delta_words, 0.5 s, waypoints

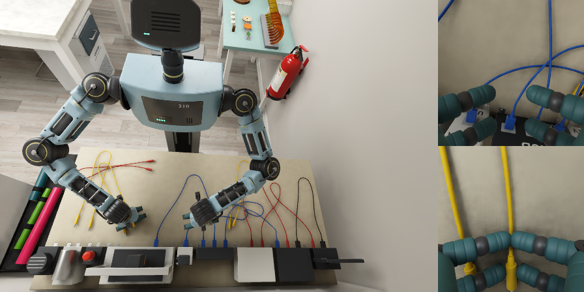R -264 992 116, 0 100 -1, 88 1 48, 0, tips 19 -6 109, 19 7 109, -19 12 108, -19 -12 109. L 36 883 106, 0 100 1, 98 0 22, 26, tips 19 21 109, 19 -21 109, -19 -21 109, -19 22 109. Base. Camera 984, 11 88 46, 99 -13 0

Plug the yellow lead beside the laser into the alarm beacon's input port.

R down 3 tipaway 0t500505498i500494497m500494497r500506497 L left 1 open 1t500501500i500500500m500500500r500500500 B500500500
